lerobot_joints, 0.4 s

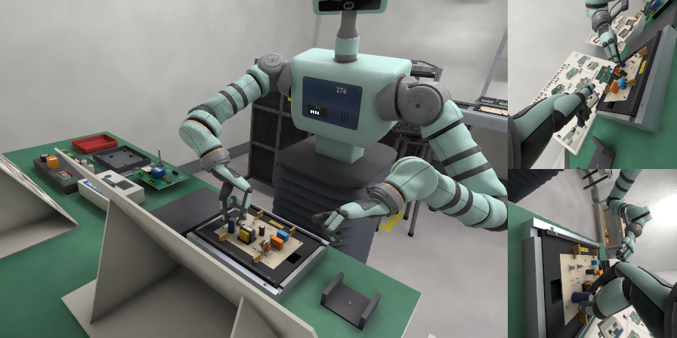R joints 69 27 -42 82 105 -79 -52, 565 40 61, 40 23 -89, -45 89 3, 7, tips 12 25 105, 13 52 106, 6 37 56. L joints 13 48 -3 133 55 -68 29, 490 245 64, 42 -5 -91, -80 45 -39, 0, tips 54 -81 67, 19 -47 73, 4 -48 77. Torso joints 176. Camera 972 413 448, -70 -56 -43, -65 76 7
{"right_j1.pos": 69.0, "right_j2.pos": 27.1, "right_j3.pos": -41.7, "right_j4.pos": 82.0, "right_j5.pos": 104.5, "right_j6.pos": -78.6, "right_j7.pos": -51.9, "right_grip.pos": 9, "right_thumb_x.pos": 12.2, "right_thumb_y.pos": 25.0, "right_thumb_z.pos": 104.7, "right_index_x.pos": 12.7, "right_index_y.pos": 52.4, "right_index_z.pos": 106.1, "right_middle_x.pos": 5.7, "right_middle_y.pos": 36.8, "right_middle_z.pos": 56.1, "left_j1.pos": 13.4, "left_j2.pos": 48.3, "left_j3.pos": -2.9, "left_j4.pos": 132.7, "left_j5.pos": 54.7, "left_j6.pos": -67.7, "left_j7.pos": 28.7, "left_grip.pos": 0, "left_thumb_x.pos": 54.0, "left_thumb_y.pos": -80.8, "left_thumb_z.pos": 67.3, "left_index_x.pos": 18.7, "left_index_y.pos": -46.6, "left_index_z.pos": 72.9, "left_middle_x.pos": 4.2, "left_middle_y.pos": -48.0, "left_middle_z.pos": 76.7, "t1.pos": 176.3}

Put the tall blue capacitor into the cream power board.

{"right_j1.pos": 69.5, "right_j2.pos": 27.4, "right_j3.pos": -41.6, "right_j4.pos": 82.3, "right_j5.pos": 105.0, "right_j6.pos": -79.0, "right_j7.pos": -51.3, "right_grip.pos": 16, "right_thumb_x.pos": 12.1, "right_thumb_y.pos": 20.4, "right_thumb_z.pos": 104.7, "right_index_x.pos": 12.8, "right_index_y.pos": 58.3, "right_index_z.pos": 106.0, "right_middle_x.pos": 5.7, "right_middle_y.pos": 36.7, "right_middle_z.pos": 55.9, "left_j1.pos": 13.9, "left_j2.pos": 48.9, "left_j3.pos": -2.6, "left_j4.pos": 133.1, "left_j5.pos": 55.5, "left_j6.pos": -68.6, "left_j7.pos": 29.6, "left_grip.pos": 0, "left_thumb_x.pos": 54.0, "left_thumb_y.pos": -80.8, "left_thumb_z.pos": 67.2, "left_index_x.pos": 18.9, "left_index_y.pos": -67.7, "left_index_z.pos": 88.2, "left_middle_x.pos": 4.2, "left_middle_y.pos": -70.7, "left_middle_z.pos": 93.4, "t1.pos": 176.3}
